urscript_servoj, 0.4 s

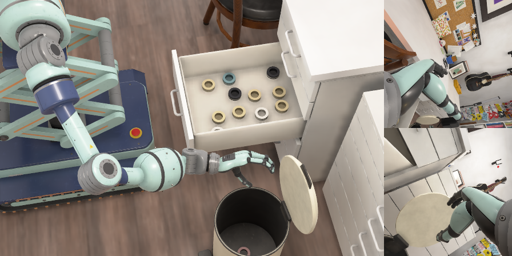R joints 35 64 -70 86 -51 -45 101, 620 -502 168, 65 -49 -58, 74 22 64, 78, tips 15 1 124, 21 93 126, 4 93 125, -12 94 122. L joints 42 13 -9 128 41 -73 111, 547 67 612, 28 -95 16, -94 -23 24, 96, tips 15 12 123, 21 -106 124, 4 -106 125, -13 -107 122. Torso joints 114. Camera 302 -1241 1812, 7 49 -87, 99 -17 -1
servoj([0.6173, 1.1188, -1.2142, 1.5068, -0.8824, -0.7890, 1.7542]) # right
rq_move(48) # right
set_thumb([0.015, 0.001, 0.124]) # right
set_index([0.021, 0.093, 0.126]) # right
set_middle([0.004, 0.093, 0.125]) # right
set_ring([-0.012, 0.094, 0.122]) # right
servoj([0.7340, 0.2274, -0.1521, 2.2336, 0.7156, -1.2666, 1.9409]) # left
rq_move(0) # left
set_thumb([0.015, 0.012, 0.123]) # left
set_index([0.021, -0.106, 0.124]) # left
set_middle([0.004, -0.106, 0.125]) # left
set_ring([-0.013, -0.107, 0.122]) # left
set_torso([0.114])

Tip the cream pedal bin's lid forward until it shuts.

servoj([0.7869, 0.9624, -1.2063, 1.3102, -0.7772, -0.6464, 1.5618]) # right
rq_move(47) # right
set_thumb([0.015, 0.000, 0.124]) # right
set_index([0.021, 0.094, 0.125]) # right
servoj([0.7319, 0.2274, -0.1526, 2.2344, 0.7150, -1.2655, 1.9401]) # left
set_torso([0.115])
